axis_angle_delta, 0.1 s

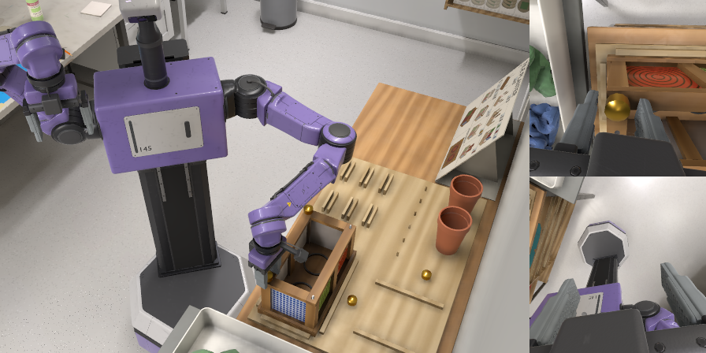R 374 -200 600, 0 0 -100, 0 -100 0, 94. L 530 198 170, 0 0 -100, -67 74 0, 44. Base. Camera 1416 23 1454, -68 13 -72, 20 98 -1

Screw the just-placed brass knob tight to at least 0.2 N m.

right position: 0.0 0.0 0.0
left position: 0.0 0.0 0.1; rotation: 0.00 0.00 1.00 40.0
base: 0.0 0.0 0.0
